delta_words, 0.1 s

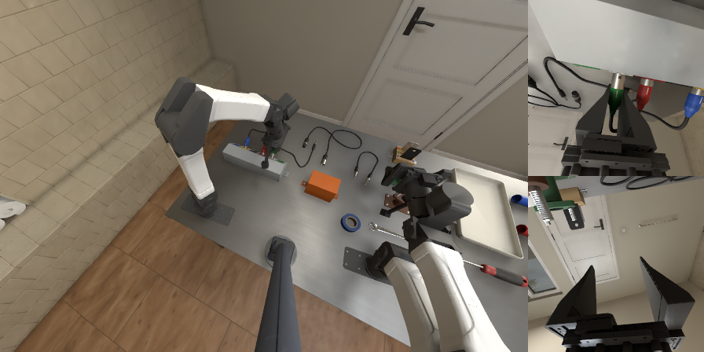R 446 485 311, 26 10 96, -97 4 25, 75. L 42 574 470, 17 92 35, -90 1 44, 18. Camera 630, 0 85 52, 100 0 0

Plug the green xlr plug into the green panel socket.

L right 23 up 34 away 36 tipaway 7 ccw 1 tipright 6 close 10
